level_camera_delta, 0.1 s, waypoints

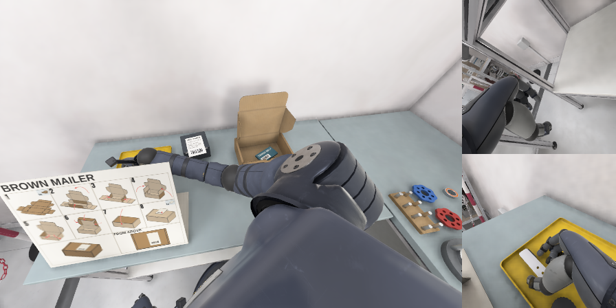R -448 597 353, -45 82 -35, -61 1 80, 26, tips 15 18 124, 15 75 126, 6 44 74, -10 40 66, -21 39 60. L -321 859 -60, -24 97 -2, 76 17 -63, 27, tips 15 -17 125, 15 -75 125, 6 -43 75, -10 -41 66, -22 -39 60. Base. Head -50 51. Camera 1465, 0 77 63, 100 0 0

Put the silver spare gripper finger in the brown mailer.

R498504498500500500501t500499500i500500500m500500500r500500500l501500500 L500500501500500500499t499500499i500500500m500500500r500500500l500500500 B500500500 E502500
